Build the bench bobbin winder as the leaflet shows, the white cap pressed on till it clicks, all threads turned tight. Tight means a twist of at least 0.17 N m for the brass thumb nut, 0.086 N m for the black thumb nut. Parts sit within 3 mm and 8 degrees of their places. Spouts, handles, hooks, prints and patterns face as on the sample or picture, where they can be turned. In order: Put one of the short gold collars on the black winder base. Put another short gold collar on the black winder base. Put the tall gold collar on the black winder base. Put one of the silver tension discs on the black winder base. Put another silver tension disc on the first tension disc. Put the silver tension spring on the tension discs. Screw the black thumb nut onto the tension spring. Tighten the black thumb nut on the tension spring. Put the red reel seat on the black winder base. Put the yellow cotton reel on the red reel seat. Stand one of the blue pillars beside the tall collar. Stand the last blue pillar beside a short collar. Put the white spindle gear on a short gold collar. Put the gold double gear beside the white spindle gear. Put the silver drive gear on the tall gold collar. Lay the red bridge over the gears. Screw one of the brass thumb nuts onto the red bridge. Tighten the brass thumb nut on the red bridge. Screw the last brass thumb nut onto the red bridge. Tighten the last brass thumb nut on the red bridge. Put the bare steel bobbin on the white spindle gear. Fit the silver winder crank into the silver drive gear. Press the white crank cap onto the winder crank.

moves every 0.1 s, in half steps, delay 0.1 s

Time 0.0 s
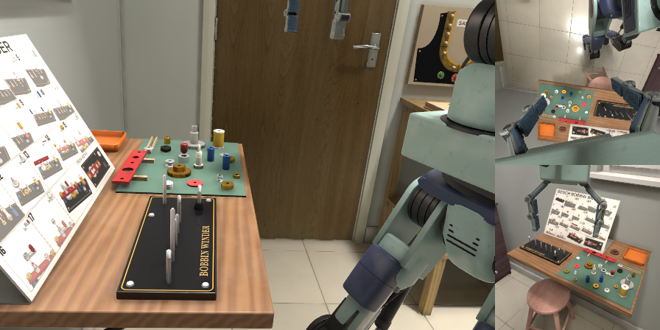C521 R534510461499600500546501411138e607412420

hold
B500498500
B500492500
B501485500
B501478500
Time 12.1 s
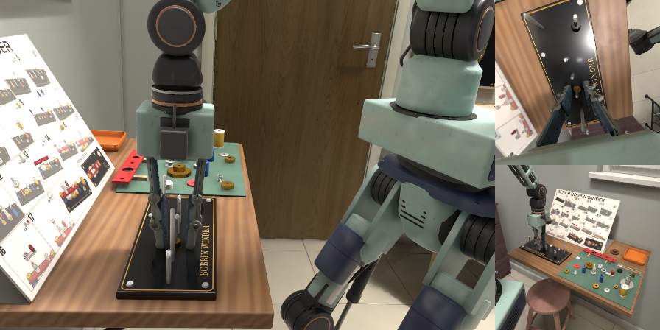C521 R480577379500600500600500506028e540443388

R500488500
R500472500
R500452500
R500436502
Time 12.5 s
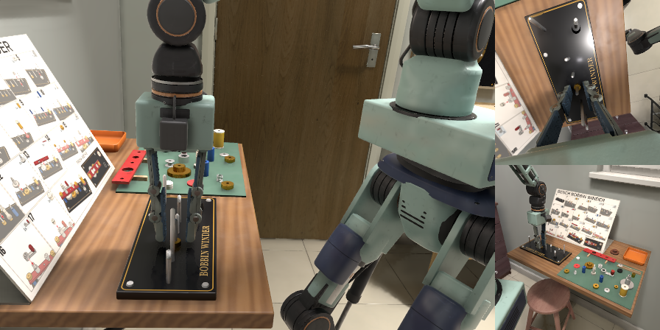C521 R480573379500600500600500506028e541441388

R502440518
R502452540500498500500e521470524
R502466571e513472534
R504478591500496498500e503474544
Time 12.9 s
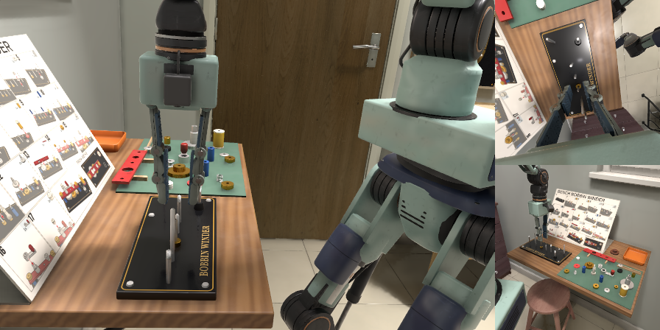C521 R480561385499600500600501507028e546434393

R505488605500496500500
R505496605500496500500
R507500605502496500500
R505500607502496500500
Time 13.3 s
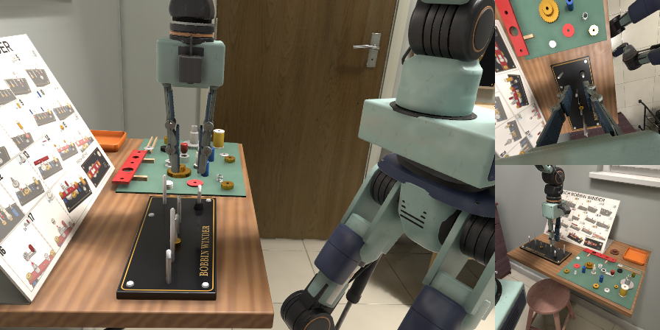C521 R481558408499600499599501510028e546429404

R508500609500496500500
R508500609500496500500e486496542
R505500607502496500500
R504502603502496500500
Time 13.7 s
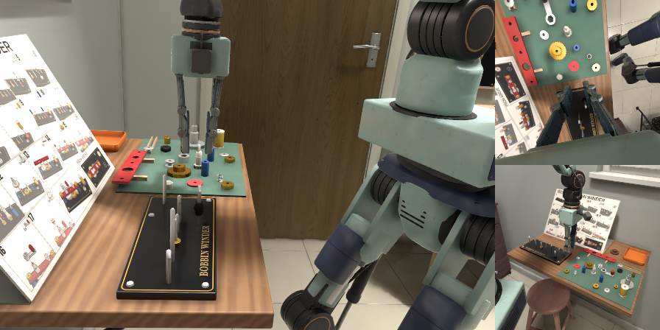C521 R482558432499600499599501513028e543427414

R505502607502496500500
R505500607500496500500
R506500609500496500500
R505500607502496500500
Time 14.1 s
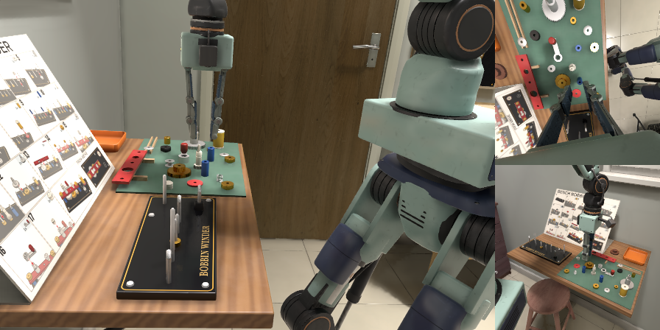C521 R483559455499600499599501516028e540427425

R505504605502496500500e478516541
R504512603
R505528597502496500500
R505544585
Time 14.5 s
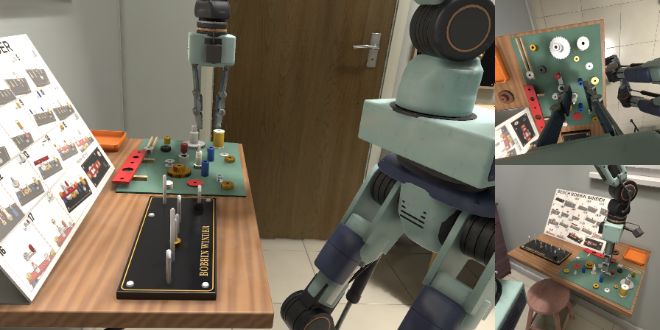C521 R484560478500600500598500519028e535430436

R502556559500496502500
R501556535
R501542514
R500526502
